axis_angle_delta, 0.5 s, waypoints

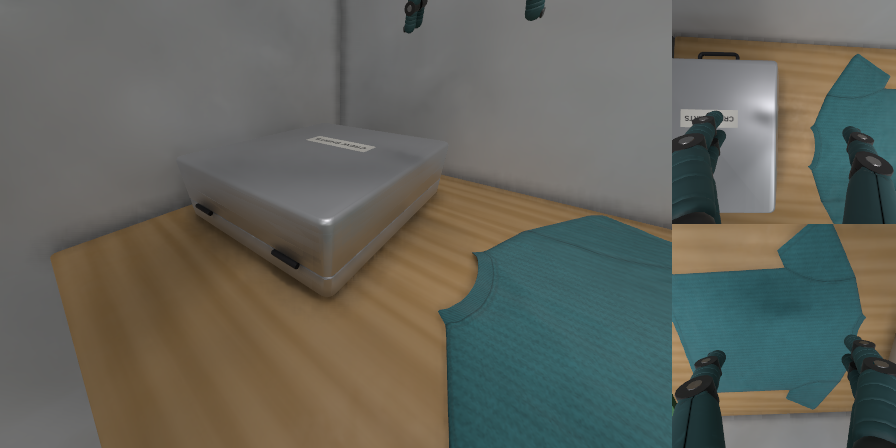R 383 -215 307, 0 0 -100, 0 100 0, 126, tips 0 -75 146, 12 74 147, -12 74 147. L 602 192 327, 34 0 -94, 0 -100 0, 126, tips 0 75 145, 12 -74 147, -12 -74 147. Base. Head 40 33. Camera 176 57 265, 64 54 -55, 64 -77 0

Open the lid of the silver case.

right position: 0.0 0.0 0.0
left position: 15.9 12.3 -3.5; rotation: 0.03 -1.00 0.01 22.0
head: -0.1 0.0
